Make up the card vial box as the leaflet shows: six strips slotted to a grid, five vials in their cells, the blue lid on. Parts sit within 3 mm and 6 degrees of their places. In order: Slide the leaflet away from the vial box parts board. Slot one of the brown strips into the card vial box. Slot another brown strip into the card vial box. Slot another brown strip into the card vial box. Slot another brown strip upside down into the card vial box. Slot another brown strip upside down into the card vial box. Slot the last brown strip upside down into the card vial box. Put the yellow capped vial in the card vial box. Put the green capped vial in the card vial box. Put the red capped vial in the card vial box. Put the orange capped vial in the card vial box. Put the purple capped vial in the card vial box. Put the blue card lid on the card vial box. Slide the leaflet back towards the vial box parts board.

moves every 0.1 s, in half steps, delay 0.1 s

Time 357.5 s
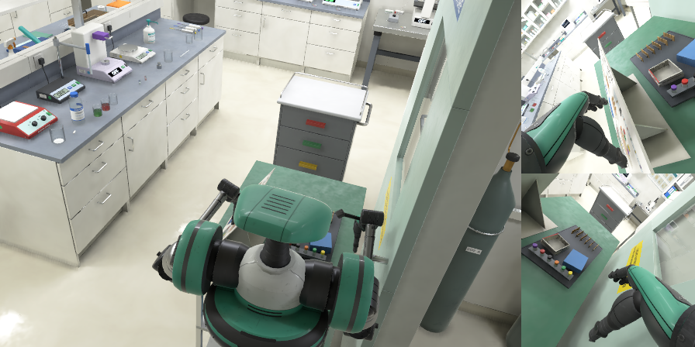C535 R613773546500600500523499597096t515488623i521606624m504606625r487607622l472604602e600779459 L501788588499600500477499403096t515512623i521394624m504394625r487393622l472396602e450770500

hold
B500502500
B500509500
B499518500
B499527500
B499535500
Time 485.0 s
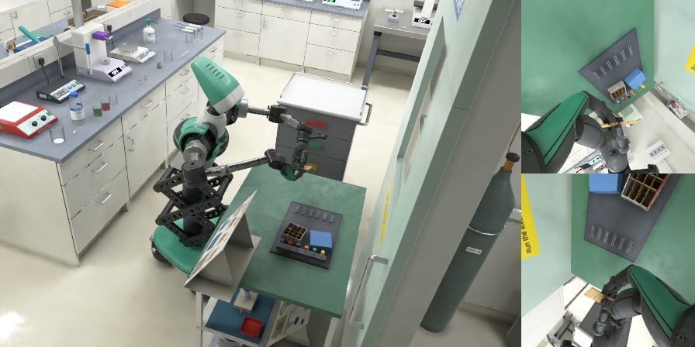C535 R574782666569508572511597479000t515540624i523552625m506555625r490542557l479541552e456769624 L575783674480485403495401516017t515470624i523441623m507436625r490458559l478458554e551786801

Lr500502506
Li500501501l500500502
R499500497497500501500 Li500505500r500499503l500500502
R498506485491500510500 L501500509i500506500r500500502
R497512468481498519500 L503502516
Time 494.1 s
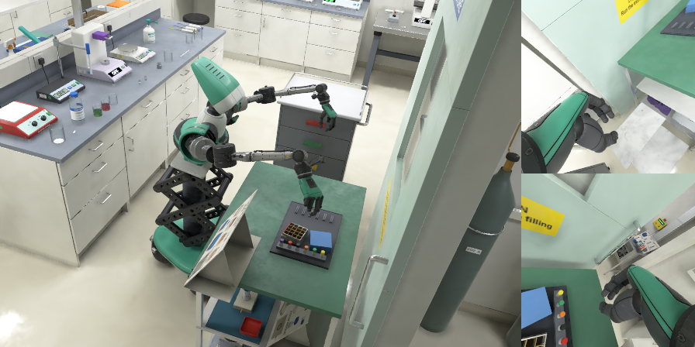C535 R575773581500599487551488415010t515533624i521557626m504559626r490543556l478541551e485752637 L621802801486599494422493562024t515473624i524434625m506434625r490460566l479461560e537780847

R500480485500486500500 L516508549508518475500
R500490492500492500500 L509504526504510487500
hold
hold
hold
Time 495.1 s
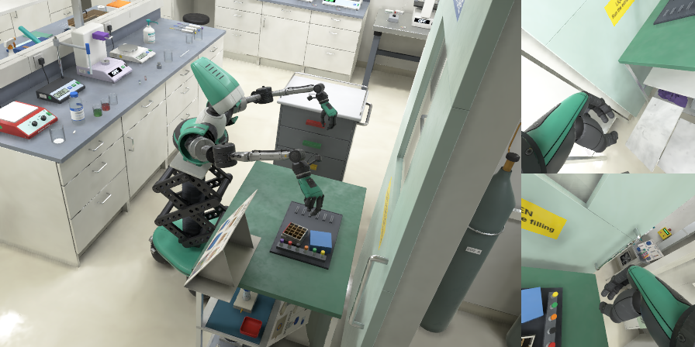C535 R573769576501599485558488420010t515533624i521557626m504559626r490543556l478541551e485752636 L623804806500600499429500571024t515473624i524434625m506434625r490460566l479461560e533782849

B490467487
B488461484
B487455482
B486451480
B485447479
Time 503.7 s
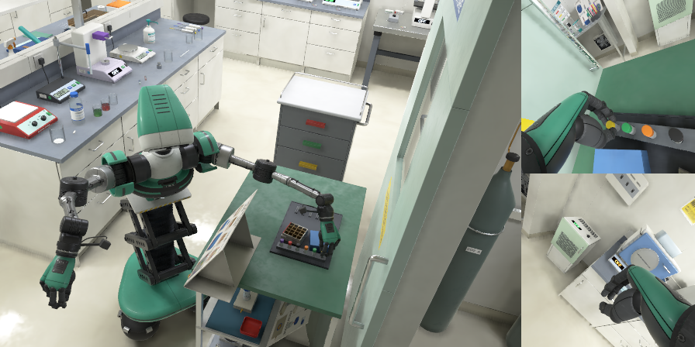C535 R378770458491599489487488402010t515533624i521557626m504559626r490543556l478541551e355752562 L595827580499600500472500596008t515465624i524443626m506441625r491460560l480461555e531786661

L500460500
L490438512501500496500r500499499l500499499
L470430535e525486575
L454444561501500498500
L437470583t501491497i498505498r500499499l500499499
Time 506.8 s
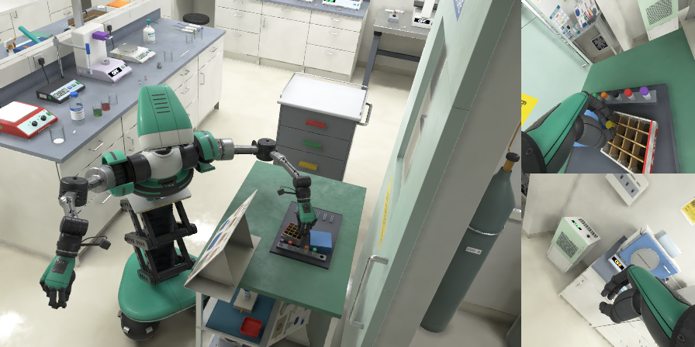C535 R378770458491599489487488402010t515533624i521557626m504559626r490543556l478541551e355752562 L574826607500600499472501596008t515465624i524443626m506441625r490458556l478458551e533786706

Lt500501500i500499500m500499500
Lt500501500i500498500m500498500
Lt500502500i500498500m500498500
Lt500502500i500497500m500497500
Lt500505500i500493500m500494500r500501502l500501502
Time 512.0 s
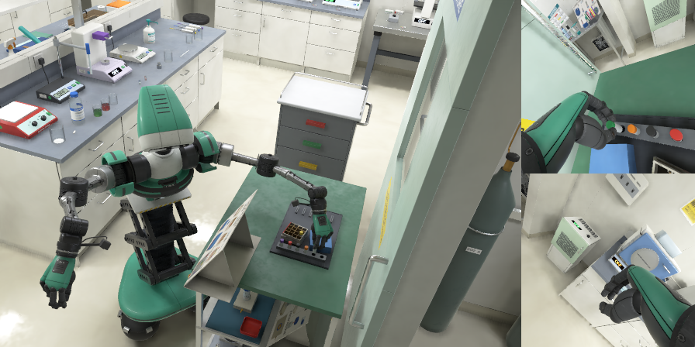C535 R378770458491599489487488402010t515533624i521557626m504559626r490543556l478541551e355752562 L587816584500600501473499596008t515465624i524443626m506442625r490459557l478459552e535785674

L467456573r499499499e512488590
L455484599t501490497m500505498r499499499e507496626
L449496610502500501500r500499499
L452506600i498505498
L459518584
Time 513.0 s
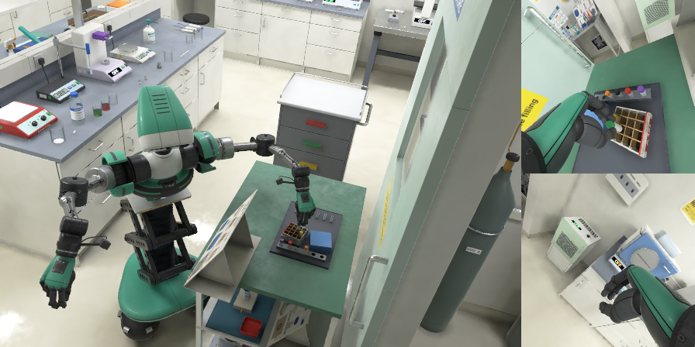C535 R378770458491599489487488402010t515533624i521557626m504559626r490543556l478541551e355752562 L572818614501600502472499596008t515465624i523442625m506442625r490457556l478458551e532783712

hold
hold
hold
L500502500499500502500
hold
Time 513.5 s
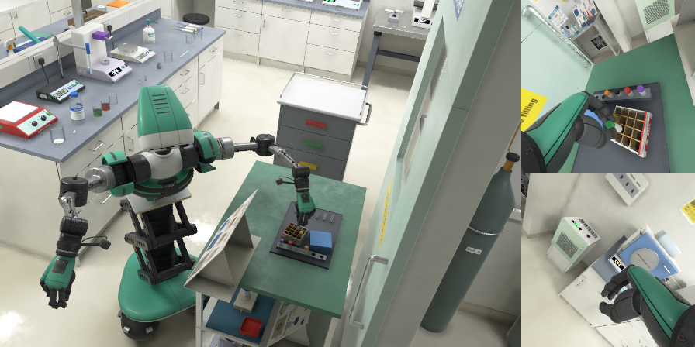C535 R378770458491599489487488402010t515533624i521557626m504559626r490543556l478541551e355752562 L572818614500600502472499596008t515465624i523442625m506442625r490457556l478458551e532783712

L500506500
L500510500
L500516500
L500522500498500499500
L498524499
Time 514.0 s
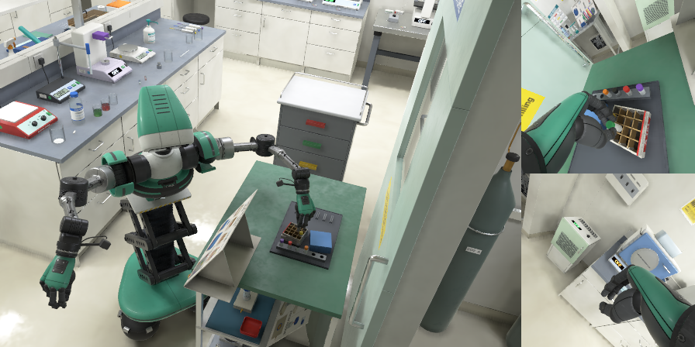C535 R378770458491599489487488402010t515533624i521557626m504559626r490543556l478541551e355752562 L572821614500600501472499596008t515465624i523442625m506442625r490457556l478458551e532783712

L498524499
L500520500
L499516502
L499508502
hold
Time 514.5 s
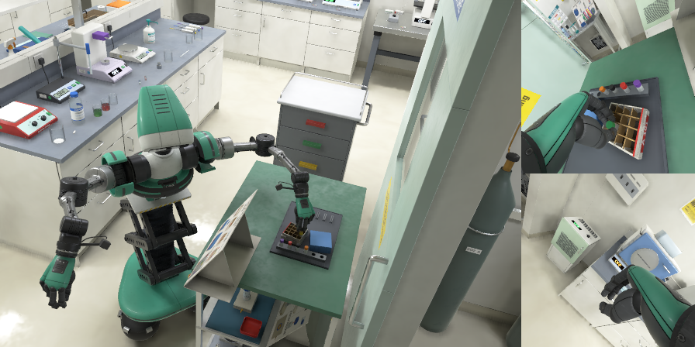C535 R378770458491599489487488402010t515533624i521557626m504559626r490543556l478541551e355752562 L572825614501600500472500596008t515465624i523443625m506442625r490457556l478458551e531783713

hold
hold
L500502500
L500500500
hold
L500500500
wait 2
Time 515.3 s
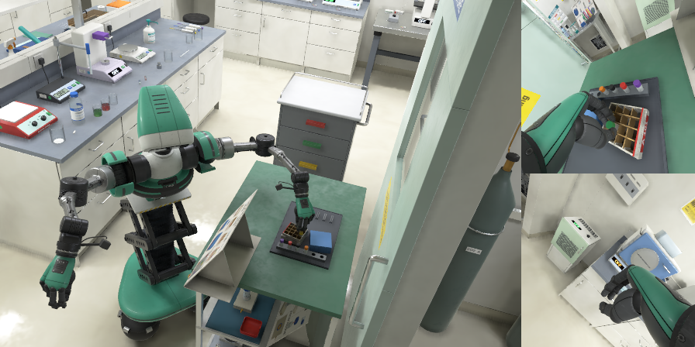C535 R378770458491599489487488402010t515533624i521557626m504559626r490543556l478541551e355752562 L572825614500600501472500596008t515465624i523443625m506442625r490457556l478458551e531783713

Lt500495498i500503499m500502499
Lt500501500i500501500m500501500
Li500499500m500499500
Lt500501500i500498500m500498500
Lt500501500i500497500m500497500
Lt500502500i500497500m500496500
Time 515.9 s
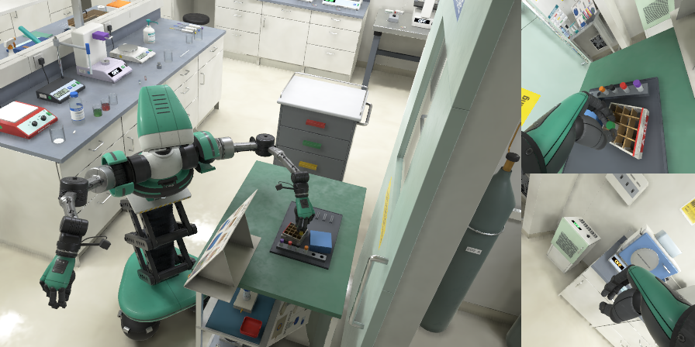C535 R378770458491599489487488402010t515533624i521557626m504559626r490543556l478541551e355752562 L572825614500600501472499596011t515468624i524441625m506441625r490457556l478458551e532783713

L498500499t500505500i500494500m500493500r500500503l501502502
Lt500504500m500492501r500501504l500501503
L500500500m500493501r500503504l500502505
Lm500495501r500501505
hold
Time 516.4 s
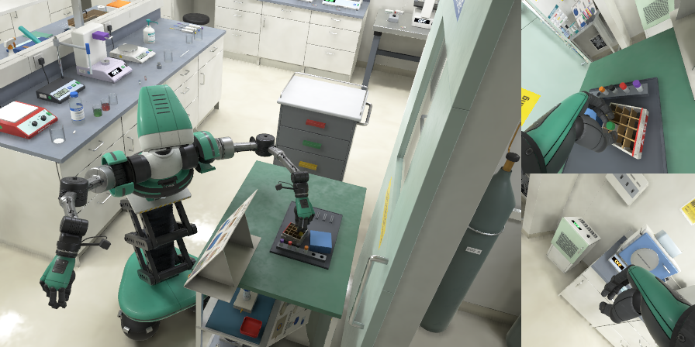C535 R378770458491599489487488402010t515533624i521557626m504559626r490543556l478541551e355752562 L572825614500600501472499596023t515472624i524435625m506434625r490460560l478460555e531783713

Lr500500504l501500502
L501486498m501498501
L499460497m501499501r500500502l500500502
L488450477500508500500m500502500l500500502
L470460441500522500500r500500501
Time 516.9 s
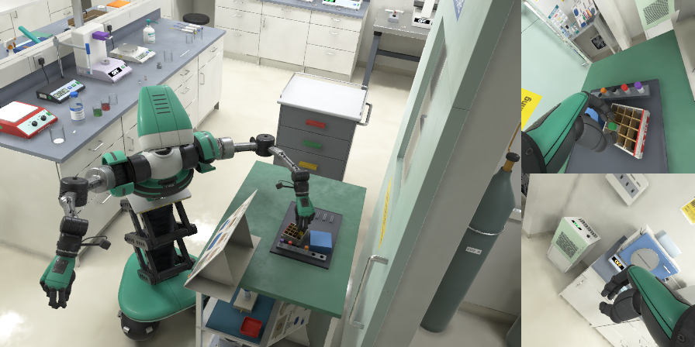C535 R378770458491599489487488402010t515533624i521557626m504559626r490543556l478541551e355752562 L572821614500600501472499596025t515472624i524435625m507431626r490460565l479460558e532783712

L458482412500530500500m500503500e520506420
L453500402499532502500e516510415
L462516421500526500500m500501500
L475532452500516500500
L489530482
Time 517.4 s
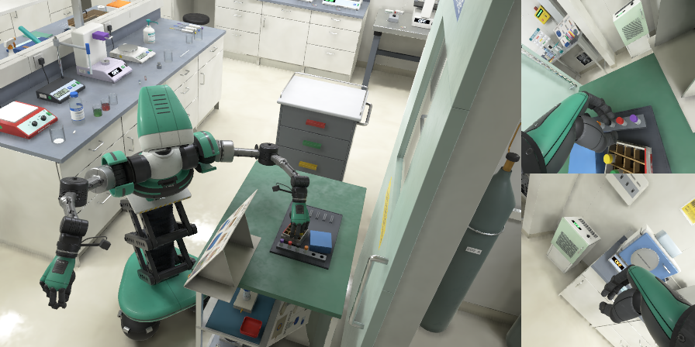C535 R378770458491599489487488402010t515533624i521557626m504559626r490543556l478541551e355752562 L562819592499600501497499600023t515472624i524435625m507434626r490460566l478461560e536786693

L497516497
hold
L500500500500502500500
hold
hold
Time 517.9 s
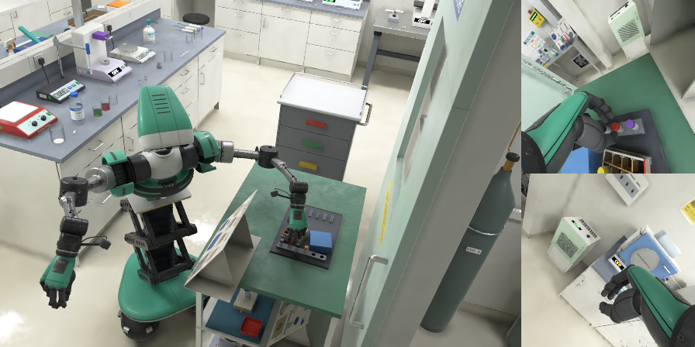C535 R378770458491599489487488402010t515533624i521557626m504559626r490543556l478541551e355752562 L561822591499600501498499600023t515472624i524435625m506434625r490460566l478461560e536787693

hold
L499510502498498499500
L501520503
L501524503
L500522500499498502500
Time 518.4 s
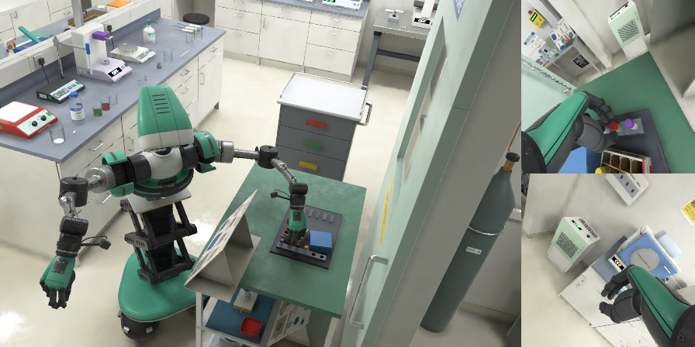C535 R378770458491599489487488402010t515533624i521557626m504559626r490543556l478541551e355752562 L562825591500600500498500600023t515472624i524435625m506434625r490460566l478461560e535788693

L500512500
L500504500
hold
hold
Lt500495500i500505500m500505500
hold
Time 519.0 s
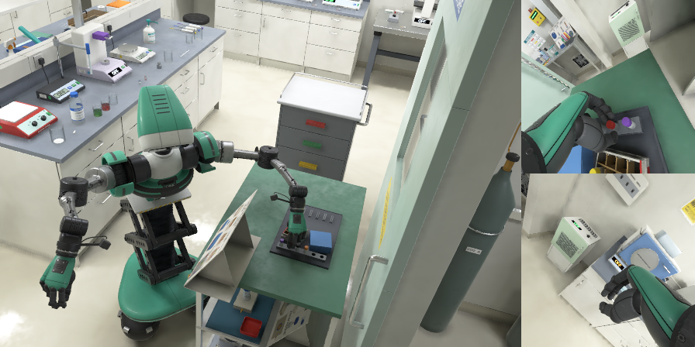C535 R378770458491599489487488402010t515533624i521557626m504559626r490543556l478541551e355752562 L562827591499600500497500600023t515472624i524435625m506434625r490460566l478461560e535788694

Lt500495500i500505500m500506500
Lt500496500i500505500m500506500
Lt500496500i500505500m500506500
Lt500501500i500505500m500501500
Lt500497499i499501500m500502499
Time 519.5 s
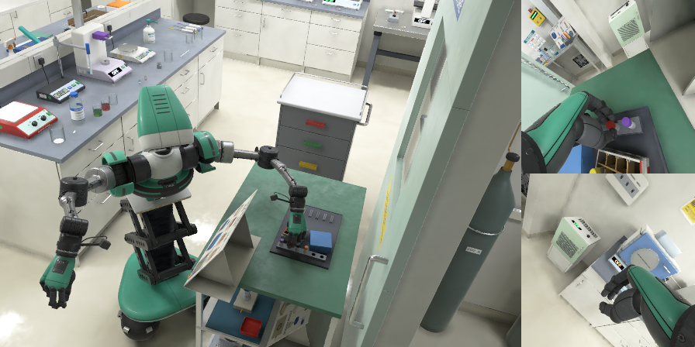C535 R378770458491599489487488402010t515533624i521557626m504559626r490543556l478541551e355752562 L562827591499600500497500600010t515467625i524442626m506442626r490460566l478461560e535788694

Lt501491498i499502499m500503498r500500499l500500499
Lt501487496i499503498m500505497r500500497l501500497
Lt501491497m500504498
Lr500500497
Lr500500497l500500498
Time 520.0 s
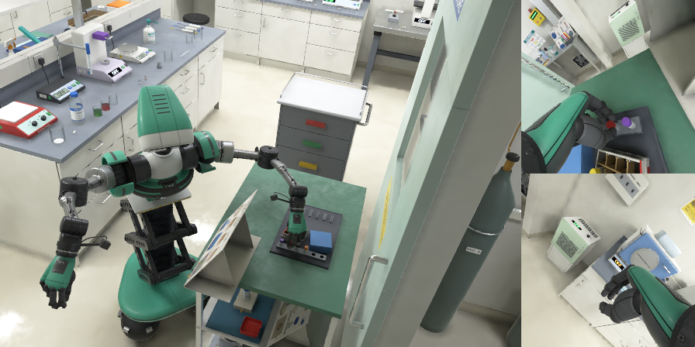C535 R378770458491599489487488402010t515533624i521557626m504559626r490543556l478541551e355752562 L562827591499600500497500600009t515466624i524442625m507442625r490460563l479460557e535788694

Ll500500498
Lr500500497l500500498
Lr500500497l500499498
L500488500
L500466500r499499498l500499498
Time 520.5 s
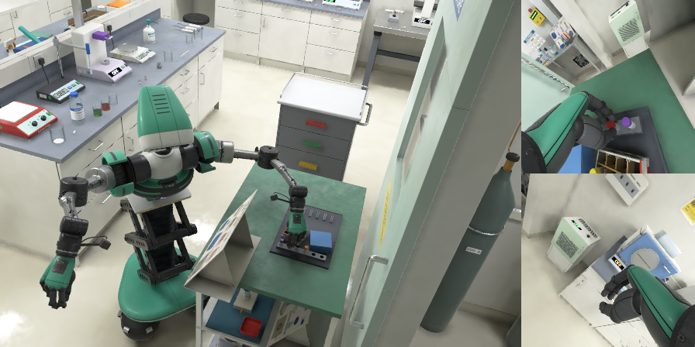C535 R378770458491599489487488402010t515533624i521557626m504559626r490543556l478541551e355752562 L562827591499600500497500600009t515466624i524442625m507442625r491460559l479460554e535788694

L501442503502500501500
L505422504
L518426522503502503500r500499499l500499499
L542452553
L562478578
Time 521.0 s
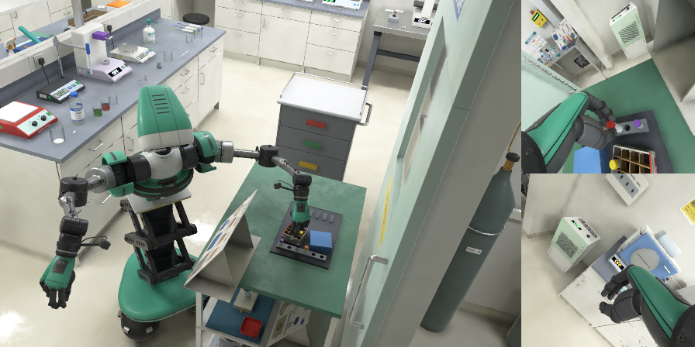C535 R378770458491599489487488402010t515533624i521557626m504559626r490543556l478541551e355752562 L566811596497600502498498600009t515466624i524442625m507442625r490458557l478458552e536785693

L569492588e493488550
L563504580
L549518563
L529532540
L513536519
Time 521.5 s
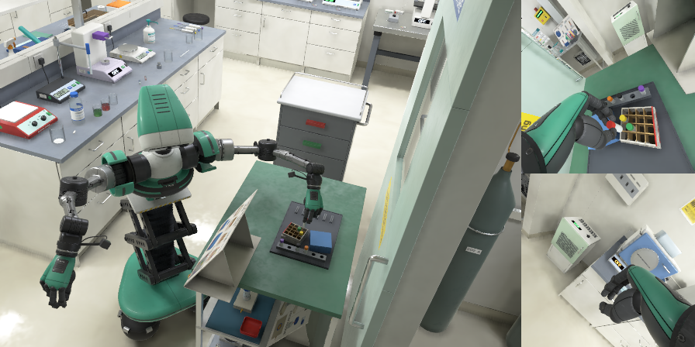C535 R378770458491599489487488402010t515533624i521557626m504559626r490543556l478541551e355752562 L580814615497600502498498600009t515466624i524442625m507442625r490458557l478458552e534783702

L503530503
L500516500
hold
hold
hold
L497500501497498497500
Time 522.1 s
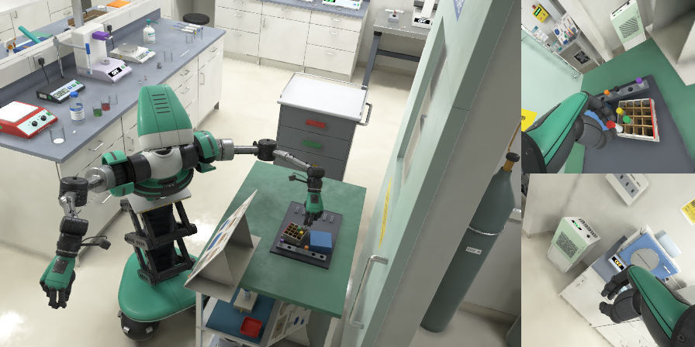C535 R378770458491599489487488402010t515533624i521557626m504559626r490543556l478541551e355752562 L580818615497600502498498600009t515466624i524442625m507442625r490458557l478458552e534784703

L497502501495498496500
L497506501
L500510500498500499500
L499518502
L499522502
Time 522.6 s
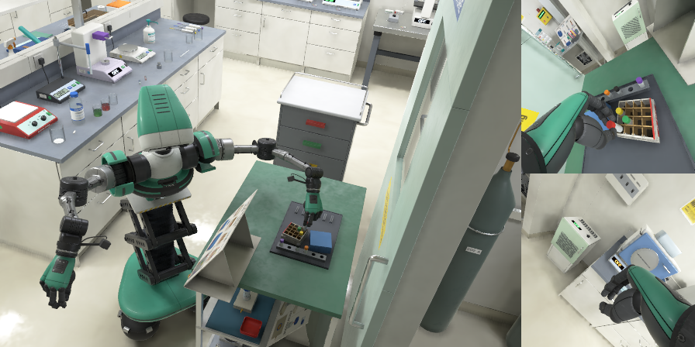C535 R378770458491599489487488402010t515533624i521557626m504559626r490543556l478541551e355752562 L580819615499600500497500600009t515466624i524442625m507442625r490458557l478458552e534784706

L500524500
L500522500
L500520500
L500514500
L500508500
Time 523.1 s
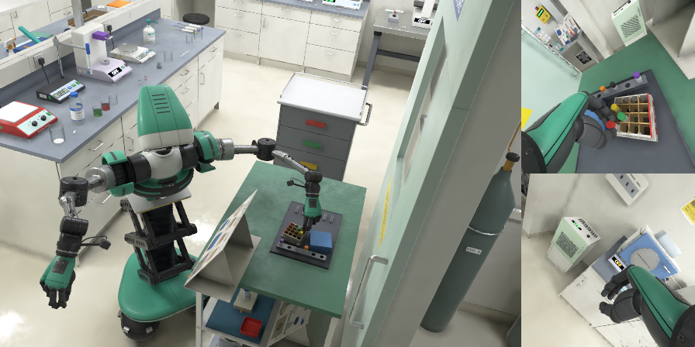C535 R378770458491599489487488402010t515533624i521557626m504559626r490543556l478541551e355752562 L580825615499600500497500600009t515466624i524442625m507442625r490458557l478458552e533785706

hold
hold
hold
Lt500496499i500502499m500502499
Lt499500500i500501500m500501500
Lt500501500i500499500m500499500
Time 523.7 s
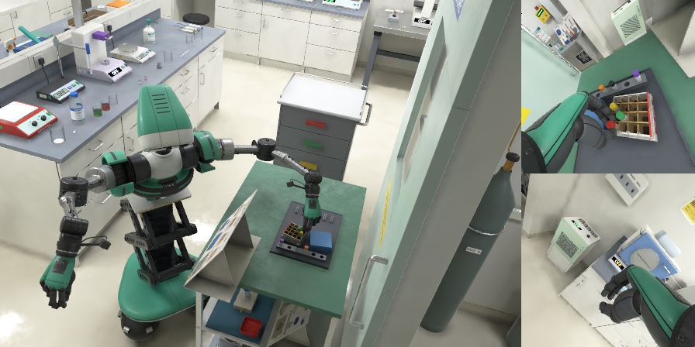C535 R378770458491599489487488402010t515533624i521557626m504559626r490543556l478541551e355752562 L580826615499600500497500600010t515467624i524442625m507442626r490458557l478458552e533786707

Lt500501500i500498500m500498500
Lt500502500i500497500m500497500
Lt500503500i500497500m500497500
Lt500505500i500494500m500494500r500501502l500501501
Lt500503500r500501506l501502505
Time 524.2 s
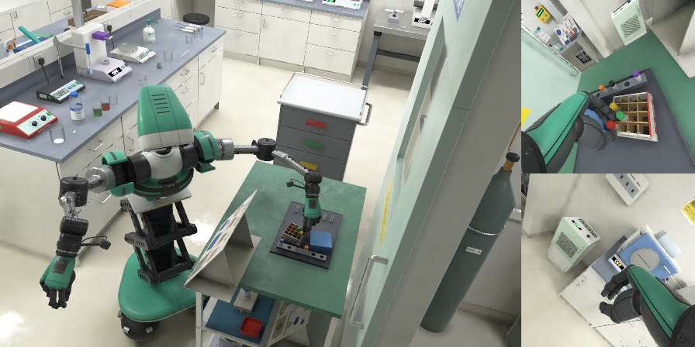C535 R378770458491599489487488402010t515533624i521557626m504559626r490543556l478541551e355752562 L580826615499600500497500600016t515470624i524438625m507439626r490458557l478458552e533786707

Ll500501503
Ll501502503
Lr500500502l501502503
Lr500500502
L498488499r500500502l500500502
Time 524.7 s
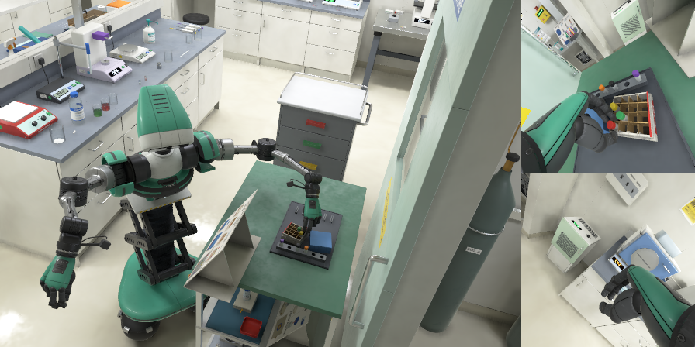C535 R378770458491599489487488402010t515533624i521557626m504559626r490543556l478541551e355752562 L580826615499600500497500600023t515472624i524434625m507434626r490460564l479462558e533786707

L497468501r500500502
L498454485500504500500l500499501
L497456455500512500500r500500501
L497470422501522498500l500500501
L498484399501528498500
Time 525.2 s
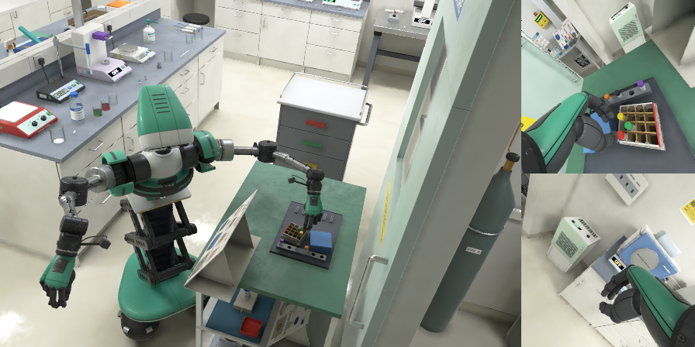C535 R378770459491599489487488402010t515533624i521557626m504559626r490543556l478541551e355752562 L580817607499600499505501600023t515472624i524434625m507434626r490460566l479461559e535786696

L497496396501528498500e501494375
L495506408501526498500e492486384
L495516434501518498500
L497528461501510498500
L500528485
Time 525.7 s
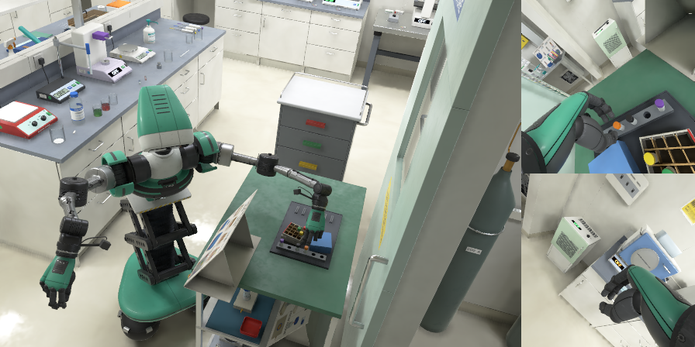C535 R378770458491599489487488402010t515533624i521557626m504559626r490543556l478541551e355752562 L579820586499600501525499597023t515472624i524434625m507434626r490460566l478461560e534785670

hold
L500502500
hold
hold
hold
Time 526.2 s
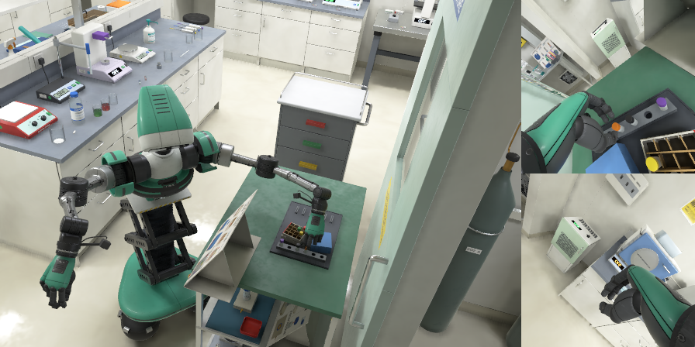C535 R378770458491599489487488402010t515533624i521557626m504559626r490543556l478541551e355752562 L579822586500600501525499597023t515472624i524434625m507434626r490460566l478461560e534785669

L499512502
L499522502499502502500
L499526502
L498520499
L498514499
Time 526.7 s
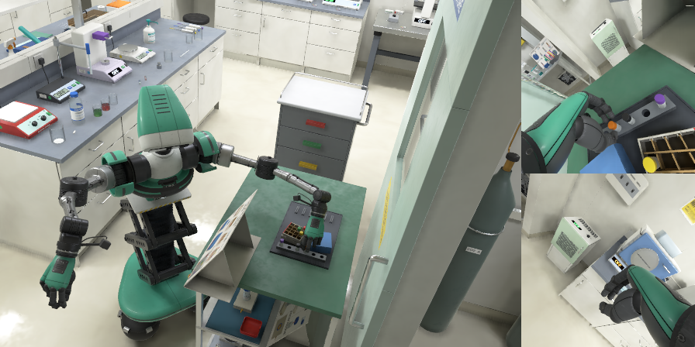C535 R378770458491599489487488402010t515533624i521557626m504559626r490543556l478541551e355752562 L578827586499600500526500597023t515472624i524434625m507434626r490460566l478461560e533787670

L500504500
hold
hold
Lt500497500i499503500m499504500
Lt500495500i499505500m499506500
Li500505500m500506500
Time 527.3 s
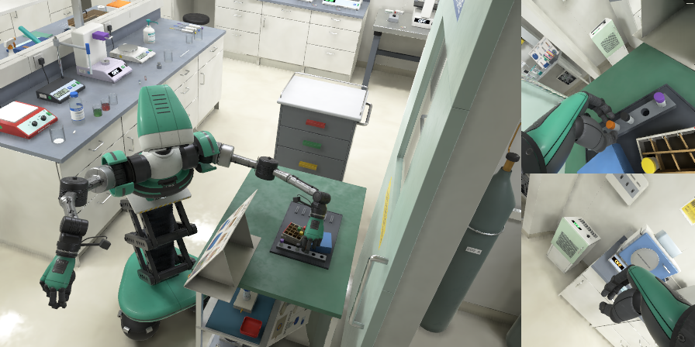C535 R378770458491599489487488402010t515533624i521557626m504559626r490543556l478541551e355752562 L579828586499600500526500597018t515470624i523437625m506437626r490460566l478461560e533788670

Lt500496500i500505500m500506500
Lt500496500i500505500m500506500
Lt500496500i500505500m500506499
Lt500501500i500506500m500500499
Lt501495498i500502499m500503498
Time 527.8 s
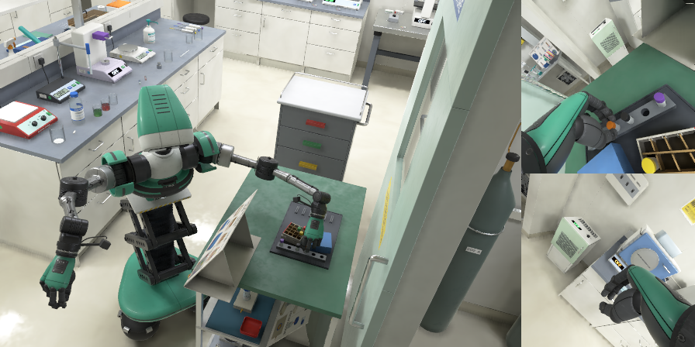C535 R378770458491599489487488402010t515533624i521557626m504559626r490543556l478541551e355752562 L578827586499600500526500597010t515468625i524443626m506443626r490460566l478461560e533788670

Lt501490497i499502498m500505498r500500498l501499498
Lt501489497r500500497
Li499503499l501500497
Lr500500497l500500498
Lr500500497l500500498
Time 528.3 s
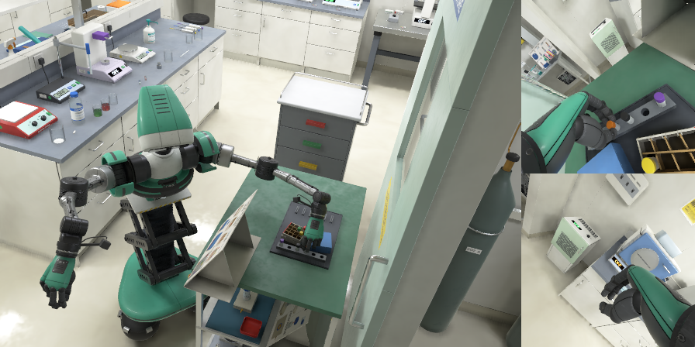C535 R378770458491599489487488402010t515533624i521557626m504559626r490543556l478541551e355752562 L579828586499600500526500597009t515466624i524442625m507443626r490460563l479461557e533788670

Lr500500497l500500498
Lr500500497l501499498
L499494502i499505498l501499498
L500474500r500499497l500499498
L499448502501500503500t501490497m499506497l500500498
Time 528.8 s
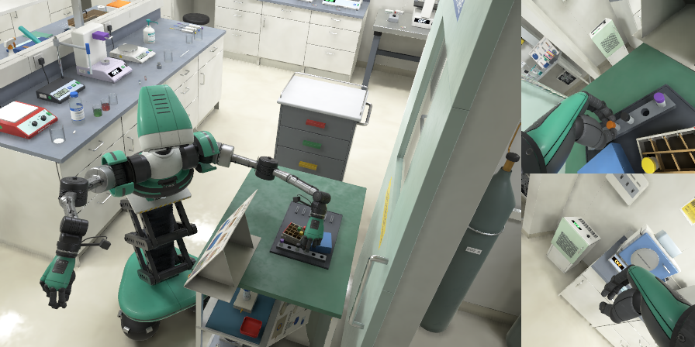C535 R378770458491599489487488402010t515533624i521557626m504559626r490543556l478541551e355752562 L579826586499600500526500597009t515466624i524443625m507443626r490459559l479460553e533787669

L496424511503500503500l500499498
L491414529505500504500
L480438563503500503500t500492498i499503499m500504498r499499499l500499499
L470474597t500491497i499504498e518504623
L465496621t500490497m500505498r499499499
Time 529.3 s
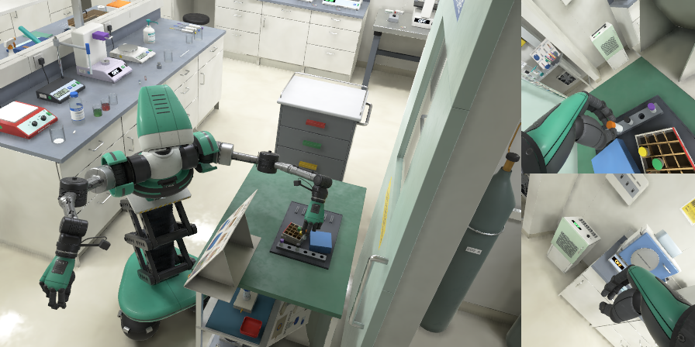C535 R378770458491599489487488402010t515533624i521557626m504559626r490543556l478541551e355752562 L575810598497600503525498597009t515466624i524442625m506444625r490458556l478458551e536783682

L462500624t501489497i499505499r500499499
L464508608t501489497i499506499
L468520589
L480534552i499506498r500499500
L492542520
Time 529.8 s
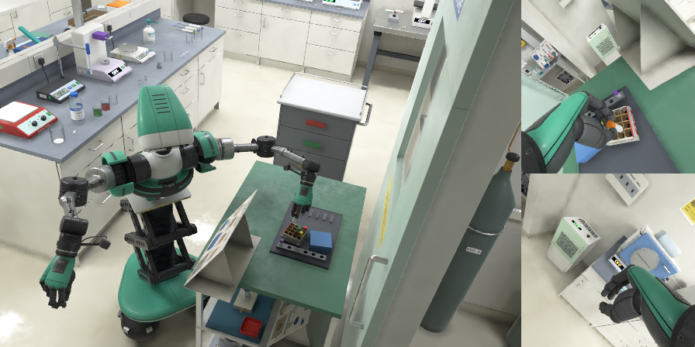C535 R378770458491599489487488402010t515533624i521557626m504559626r490543556l478541551e355752562 L567813622497600502525499597008t515466624i524442626m506443626r490457556l478458551e532782711

L499532504t500491497i499505498
Lt500492498i499504498m500504498
hold
Li499504499
hold
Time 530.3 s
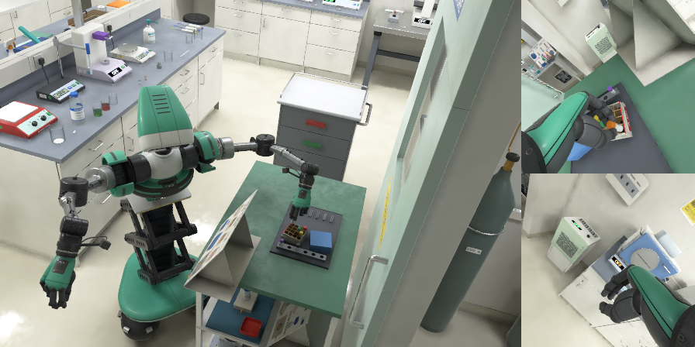C535 R378770458491599489487488402010t515533624i521557626m504559626r490543556l478541551e355752562 L567817623496600503526498597009t515466624i524442625m507444626r490457556l478458551e532783712

L501502498499500497500
L501504498497500495500
L500508500
L498510499
L498516499
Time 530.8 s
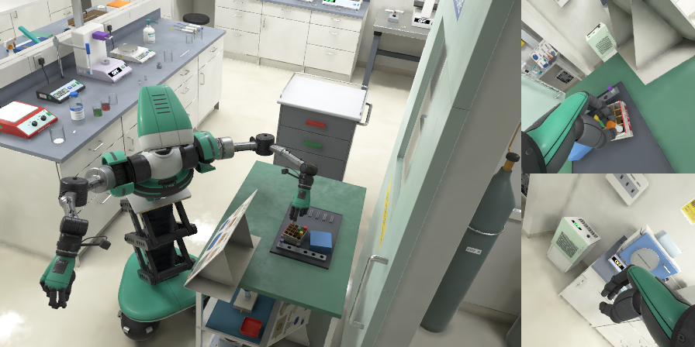C535 R378770458491599489487488402010t515533624i521557626m504559626r490543556l478541551e355752562 L567819623499600502526499597009t515466624i524442626m507443626r490457556l478458551e531783713

L500522500
L499524502
L499524502
L500520500
L500516500
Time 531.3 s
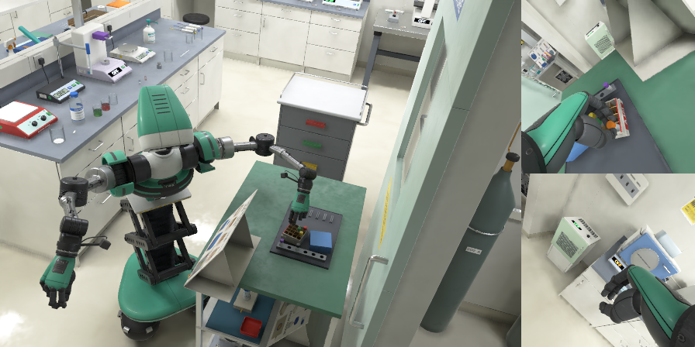C535 R378770458491599489487488402010t515533624i521557626m504559626r490543556l478541551e355752562 L567825623499600502526499597009t515466624i524442626m507443626r490457556l478458551e531783714

L500510500
hold
hold
hold
Lt500495499i499502499m500502499
Lt500499500i500501500m500501500
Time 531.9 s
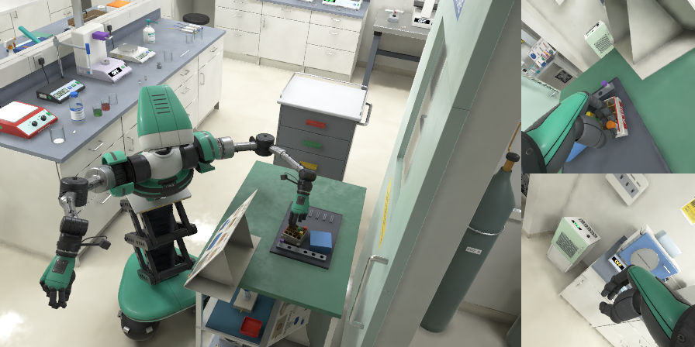C535 R378770458491599489487488402010t515533624i521557626m504559626r490543556l478541551e355752562 L567826623499600501526499597009t515466624i524442626m507443626r490457556l478458551e531784714

Lt500501500i500499500m500499500
Lt500501500i500498500m500498500
Lt500502500i500497500m500498500
Lt500503500i500497500m500497500
Lt500506500i500494500m500492500r500501502l500501501
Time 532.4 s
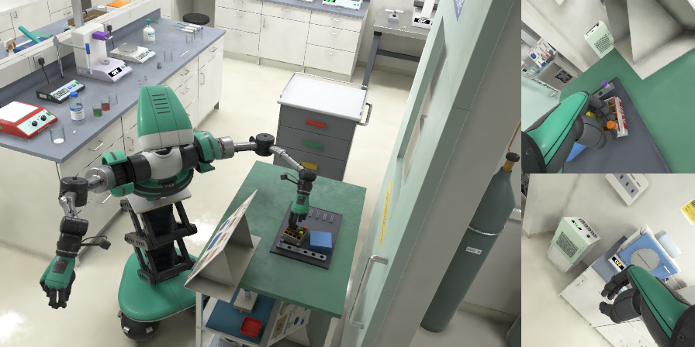C535 R378770458491599489487488402010t515533624i521557626m504559626r490543556l478541551e355752562 L567826623499600501526499597015t515469625i524439626m507441626r490457556l478458551e531784714

Lt500503500m500493500r500500504l501502505
Lr500501504l500501504
Lr500502506l500501503
Lr500502505l500500502
Lr500501504
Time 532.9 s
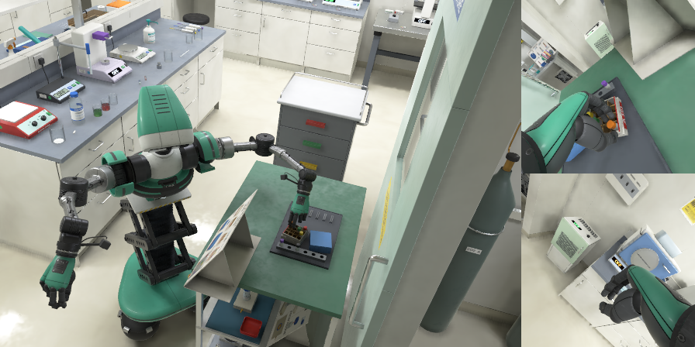C535 R378770458491599489487488402010t515533624i521557626m504559626r490543556l478541551e355752562 L567826623499600501526499597024t515472625i524434626m507434626r490459563l478460556e531784714

Ll500500502
Lr500500502
L500488500l500500502
L499468502
L491454487500504500500
L478456457500512500500
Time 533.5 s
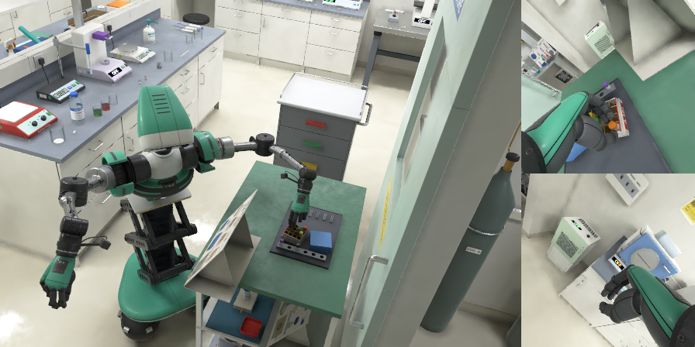C535 R378770458491599489487488402010t515533624i521557626m504559626r490543556l478541551e355752562 L567822623499600501526499597024t515472625i524434626m507434626r490460566l478460559e532783713

L464468426498520499500l501501501
L456484407500524500500e519510418
L454494404500524500500
L458502412499524497500
L466516433498518499500
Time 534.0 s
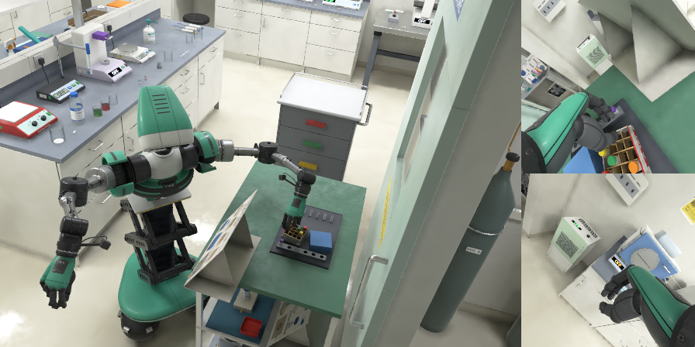C535 R378770458491599489487488402010t515533624i521557626m504559626r490543556l478541551e355752562 L558817604499600501541499591024t515472625i524434626m507434626r490460566l479461560e535785697

L481528461498510499500
L492530485
L497516497
hold
hold
